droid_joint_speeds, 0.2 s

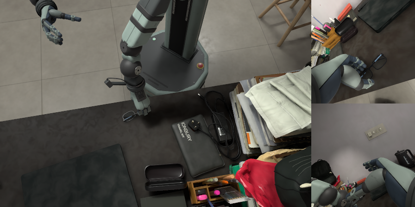R joints 118 45 29 101 -54 -13 -1, 527 -77 321, -19 98 -5, 93 20 30, 81, tips 13 -10 103, 18 89 104, 3 90 105, -11 90 102. L joints 124 -12 11 94 28 -20 69, 537 163 40, -6 -22 -97, -43 -87 22, 37, tips 12 -14 105, 18 -64 105, 3 -64 105, -10 -65 102. Torso joints 650. Camera 782 417 937, -30 -21 -93, -57 82 0

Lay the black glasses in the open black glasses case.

[0.00, 0.00, 0.00, 0.00, 0.00, 0.00, 0.00, 0.00, 0.000, 0.000, 0.000, 0.000, 0.000, 0.000, 0.000, 0.000, 0.000, 0.000, 0.000, 0.000, -0.10, -0.18, 0.24, 0.10, 0.74, 0.24, 0.05, 0.44, 0.000, 0.000, 0.000, 0.000, 0.000, 0.000, 0.000, 0.000, 0.000, 0.000, 0.000, 0.000, 0.000]
